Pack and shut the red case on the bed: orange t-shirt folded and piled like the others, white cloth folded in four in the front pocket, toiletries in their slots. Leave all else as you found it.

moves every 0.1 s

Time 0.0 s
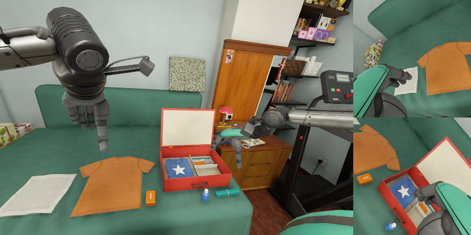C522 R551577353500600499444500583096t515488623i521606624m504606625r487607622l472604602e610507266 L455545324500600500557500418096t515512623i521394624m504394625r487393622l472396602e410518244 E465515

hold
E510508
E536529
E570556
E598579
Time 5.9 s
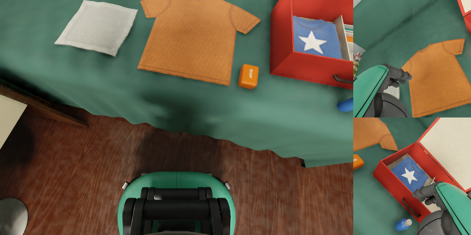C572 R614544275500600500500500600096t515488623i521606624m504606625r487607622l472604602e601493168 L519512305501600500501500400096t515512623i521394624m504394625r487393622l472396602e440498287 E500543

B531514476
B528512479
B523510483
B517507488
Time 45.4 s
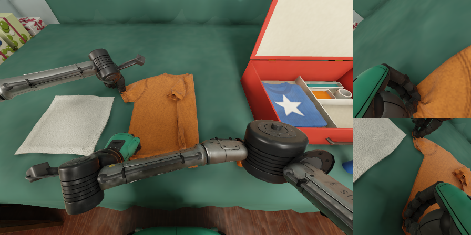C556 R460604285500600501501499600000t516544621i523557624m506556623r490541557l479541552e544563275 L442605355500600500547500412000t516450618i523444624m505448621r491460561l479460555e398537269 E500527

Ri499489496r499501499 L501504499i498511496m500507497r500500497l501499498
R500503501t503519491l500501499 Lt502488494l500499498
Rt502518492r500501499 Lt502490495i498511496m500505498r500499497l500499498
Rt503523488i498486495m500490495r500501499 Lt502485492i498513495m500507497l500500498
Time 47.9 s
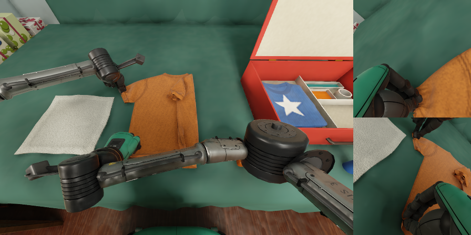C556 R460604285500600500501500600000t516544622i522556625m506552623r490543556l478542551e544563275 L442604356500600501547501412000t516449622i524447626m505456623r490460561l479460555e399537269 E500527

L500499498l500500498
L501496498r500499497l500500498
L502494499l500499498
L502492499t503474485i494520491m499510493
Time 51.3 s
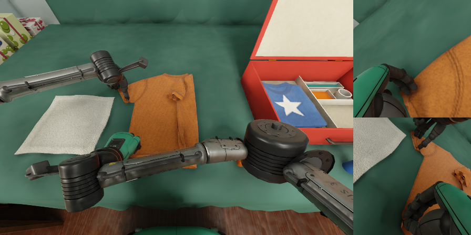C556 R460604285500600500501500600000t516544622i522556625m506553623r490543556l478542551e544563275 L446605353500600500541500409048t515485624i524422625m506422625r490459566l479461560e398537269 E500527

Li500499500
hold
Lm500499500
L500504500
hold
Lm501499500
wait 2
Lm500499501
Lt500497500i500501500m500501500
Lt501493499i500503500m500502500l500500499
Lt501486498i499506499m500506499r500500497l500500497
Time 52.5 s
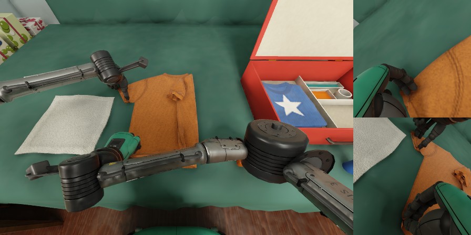C556 R460604285500600500502500600000t516544622i522556625m506553623r490543556l478542551e544563275 L446605353500600500542500409047t515484624i524423625m507422625r490459566l479461559e398537269 E500527

Lt501482497i499509499m499508498
Lt501482497i499511499m499509498r500500497l501500497
Li500510499m500507499r499500497l501500498
L500504498t500495499m500505500l500500498
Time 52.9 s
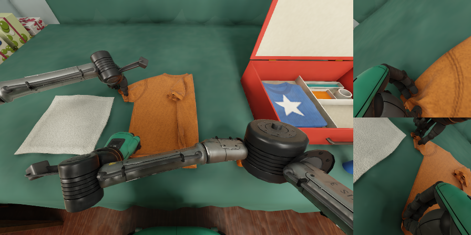C556 R460604285500600500501500600000t516544622i522556625m506552623r490543556l478542551e544563275 L446605353500600500542501409017t516464621i523431624m506432623r490459562l479461556e398538269 E500527

Lt500501501i500505500r500500497l500500498
Lt499504502i500503500m500501501l500500498
Lt499506502m500499501r500499497l500499498
L500505498i500502500r500499499
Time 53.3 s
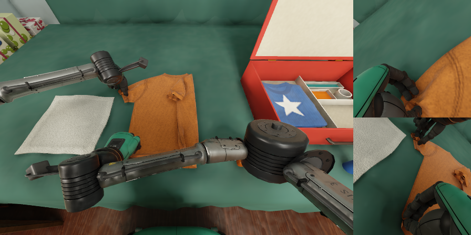C556 R460604285500600500501500600000t516544622i522556625m506552623r490543556l478542551e544563275 L445605353500600501542501409018t516466622i523432625m506434624r490459559l479460553e398538269 E500527

Lt500505501i500501500m500499501r500500501l500500501
Lt500505501l500501504
Lt500506501i500501500m500499501r500501506l500501503
Lt500503502i500501501m500501501r500500507l500501505
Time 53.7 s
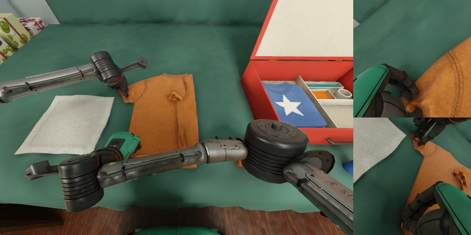C556 R460604285500600500501500600000t516544622i523556625m506553623r490543556l478542551e544563275 L445605353500600501542501409021t515469623i524432625m506434624r490460560l478461555e398538269 E500527

L500504499t500499500i500500501
Lt501490498i499504499m500504499r500499500l501500501
Lt501482494i499509497m500509496r500500497l501499497
Lt501482494i499510497m500509496
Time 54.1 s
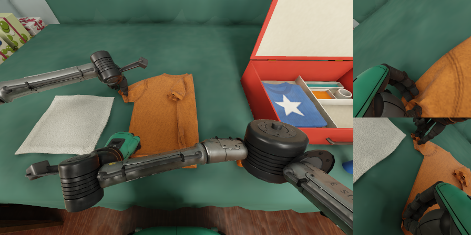C556 R460604285500600500501500600000t516544622i522556625m506552623r490543556l478542551e544563275 L445605353500600501542501409010t516461621i523434624m506438623r490459564l479461558e398538269 E500527

Lt501487496i499509498m500507498r500500497
Lt501489495i499508498m500506498r499500497l500500498
L500504499t502487494i499509498m499508497l500500498
Lt501488494m499508497r500500497l500499498
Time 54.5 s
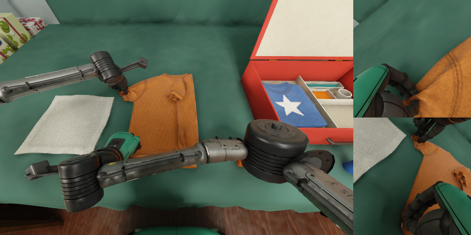C556 R460604285500600500501500600000t516544622i522556625m506553623r490543556l478542551e544563275 L445605353500600500542500409000t516455620i523439623m506442623r490460561l479460555e398538269 E500527

Lt501490496m500507498l500499498
Lt501489496r500499497l500499498
Lt501488495i499509498m500507498l500499498
Lt501483492i499511497m499510496
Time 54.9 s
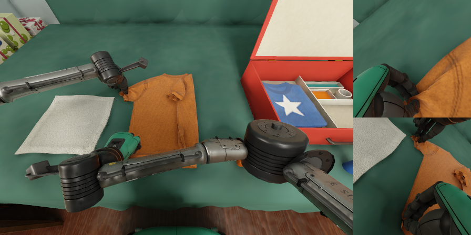C556 R460604285500600500501500600000t516544622i522556625m506553623r490543556l478542551e544563275 L445605353500600501542501409000t517455620i523440624m506443623r490459557l478459552e398538269 E500527

L500505498t502481491i499513496m499511495r500499499
Lt502479489i498514495m499512494
L501505498t502478489r500499499
Lt502478488i498515494m500512494r500499499
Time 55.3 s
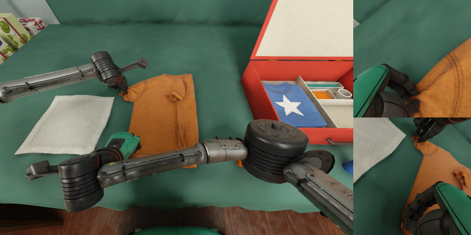C556 R460604285500600500501500600000t516544622i523556625m506553623r490543556l478542551e544563275 L445605353500600501542501409000t517454621i523440624m505445623r490458556l478458551e398538269 E500527

hold
Lt502478488
L501504499t502477488i497516494
hold
Lm499512494
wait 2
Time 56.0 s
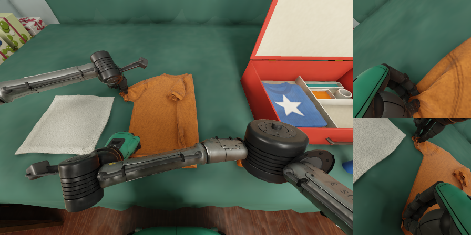C556 R460604285500600500502500600000t516544622i523556625m506553623r490543556l478542551e544563275 L445605353500600501542501409000t517454621i523440625m505446623r490457556l478458551e398538269 E500527

hold
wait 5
R501499500500500501500 L503499499498501500500
R502497500 L505494499498502501500
R503495500500500502500 L506489500499503502500
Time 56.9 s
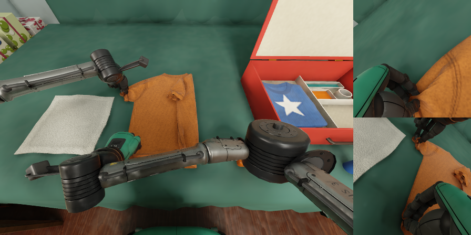C556 R460603285499600500501500600000t516544622i523556625m506553623r490543556l478542551e545563275 L446604353500600499541499409000t517454621i523440625m504447623r490457556l478458551e398537269 E500527

R503494499500500502500 L507485500499503502500
R503494499500500502500 L508484500499503502500i497517494
R504494500500500502500 L509485500499503502500
R504494500500500503500 L510485500499503502500t502477487
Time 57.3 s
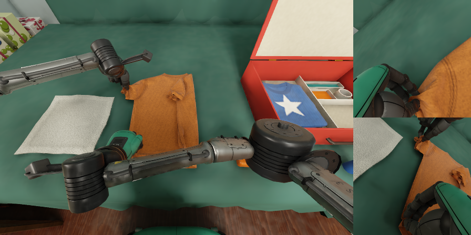C556 R462601285497600500501500600000t516544622i523556625m506553623r490543556l478542551e547563275 L449598353496600498537500407000t517454621i523440625m504448622r490457556l478459551e400535270 E500527

R504493499500500503500 L511485500498503502500t502476487m501511494
R505494499500501503500 L512484500499504503500
R506494499500500503500 L514484499499504503500m502510495
R507494499500500503500 L515485499499504503500e509491507
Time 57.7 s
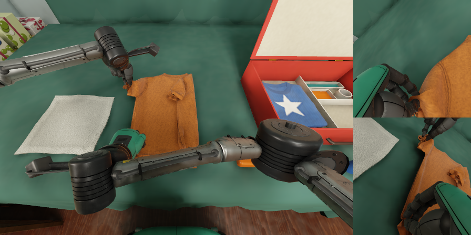C556 R464598285491600500502500600000t516544622i523556625m506553623r490543556l478542551e551563275 L454591353492600497532499405000t517454621i523440625m503449622r490457556l478458551e402533273 E500527

R507494500500500502500 L517486500499504502500i498518493m502510495e510491508
R507494499500500502500 L518487500499504503500t501476487m500511494
R508495499500500503500 L519488500499504503500
R508495499500500503500 L520488500499505503500t500475486m498512493
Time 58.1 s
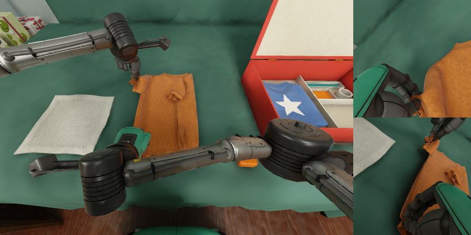C556 R467595284488599501502500600000t516544622i523556625m506553623r490543556l478542551e555563275 L462585352488599496526499404000t520454621i526441625m508448624r490457556l478458551e407529276 E500527

R509496499500500503500 L521489500499505503500t500474486i495518493
R509496499500500503500e515498500 L522491500499504503500
R510497500500500504500 L523493500500504503500
R510498500500500503500 L524494500500504503500i495519492m499512493
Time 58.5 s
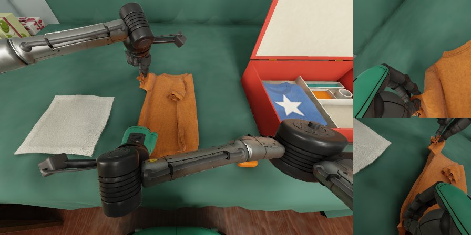C556 R470594284483598501502500600000t516544622i523556625m506553623r490543556l478542551e561563275 L471582353483598496520499402000t519454622i525440626m506448623r490457556l478458551e414528279 E500527

R510499499499500503500 L524496499499505503500
R509499499500500503500 L524498500499505503500
R509500499500500503500 L524501500500505503500e520496507
R510501499500500503500 L523502500500504503500
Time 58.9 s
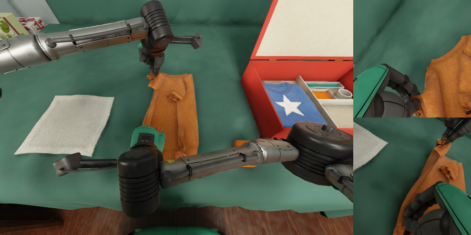C556 R474594284479598500502500600000t516544622i523556625m506553623r490543556l478542551e567563273 L481581353478598496513499401000t519454622i524440626m506448623r490457556l478458551e422527283 E500527

R510501500500500504500 L523502499500504503500
R509502500500500504500 L523505499500505503500
R509502499500500503500 L522507500500505503500
R509503499500500503500 L520508500500504503500
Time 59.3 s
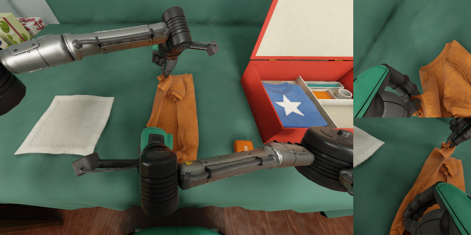C556 R478594284474596500502500600000t516544622i523556625m506553623r490543556l478542551e574564271 L490583353474596497507499400000t519454622i523440626m506448623r490457556l478459551e430528285 E500527

R508504499500500503500 L519509500500504503500
R508504499500500503500 L518511500500504503500
R507504499500500503500e513498496 L517512500500504503500
R507505499500500503500 L516512499500504503500
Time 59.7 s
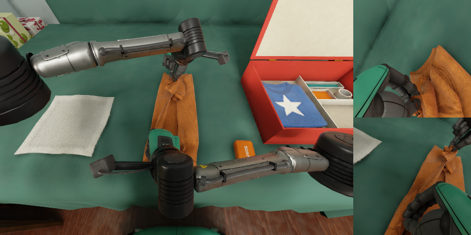C556 R481596284469595500502500600000t516544622i523556625m506553623r490543556l478542551e580564269 L497587353469595498501499400000t519454622i523440626m506448623r490457556l478458551e438530285 E500527

R506505500500500503500 L515512499501504502500
R505505499500500502500 L513513500501504502500
R505505499500500502500 L511513500500504503500
R504505499500500503500 L510513500500503503500e513502499
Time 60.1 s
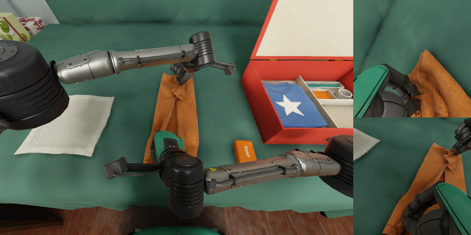C556 R483598284466594501502500600000t516544622i523556625m506553623r490543556l478542551e584565266 L503593353465594501495499400000t519454622i523440626m506448623r490457556l478458551e444532285 E500527

R504505500500500503500 L509512500501503502500
R503505500500500502500 L508511500501503502500
R503505499500500502500 L507512500500503502500
R502504499500500502500 L506511500500503502500
